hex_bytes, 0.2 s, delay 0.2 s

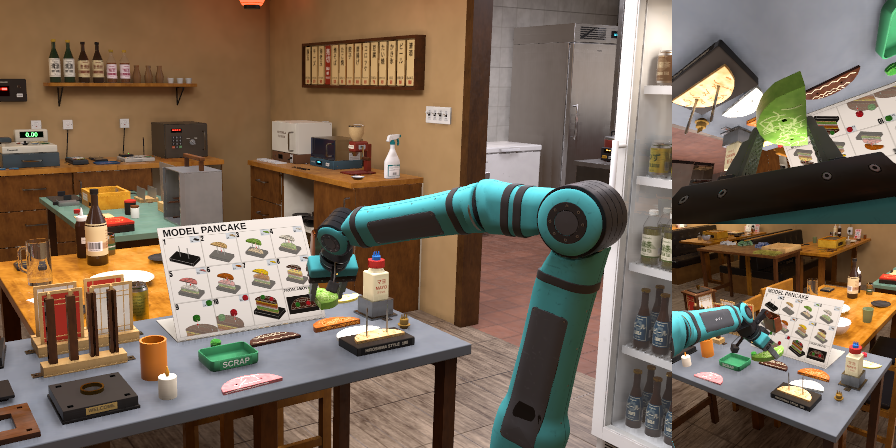R -20 502 1708, -15 81 57, -97 -1 -24, 55. Base. Camera 645, 0 19 98, 100 -1 0

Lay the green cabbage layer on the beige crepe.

80775F7D869D80063E96C800800800
